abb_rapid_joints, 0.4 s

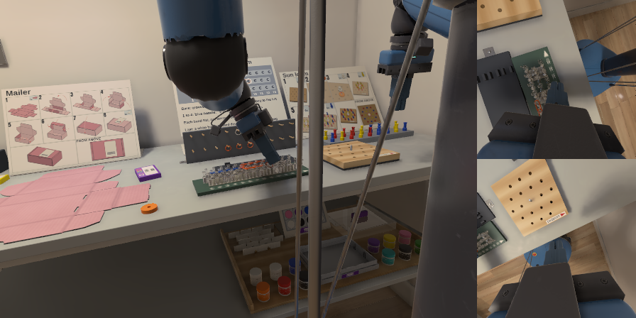R joints -5 -2 119 -1 -109 5, 434 -187 163, 14 0 -99, 0 -100 0, 2. L joints 1 0 93 27 -98 -99, 413 117 58, -10 -46 -88, -98 20 1, 1. Torso joints 755. Base. Camera -223 172 250, 96 4 -28, 2 -100 -8
T_ROB_R: MoveAbsJ [-5.2,-2.1,118.7,-0.9,-108.6,4.6], vmax, fine, tool0;
T_ROB_R: g_MoveTo 1.5;
T_ROB_L: MoveAbsJ [0.5,-0.3,93.3,27.4,-98.4,-99.0], vmax, fine, tool0;
T_ROB_L: g_MoveTo 0.7;
Set_torso [755.1];
Set_base [0.0,0.0,0.0];

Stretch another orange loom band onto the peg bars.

T_ROB_R: MoveAbsJ [-5.1,-2.1,118.7,-0.8,-108.6,4.6], vmax, fine, tool0;
T_ROB_R: g_MoveTo 5.8;
T_ROB_L: MoveAbsJ [1.4,-1.2,93.9,28.4,-98.7,-99.7], vmax, fine, tool0;
T_ROB_L: g_MoveTo 4.7;
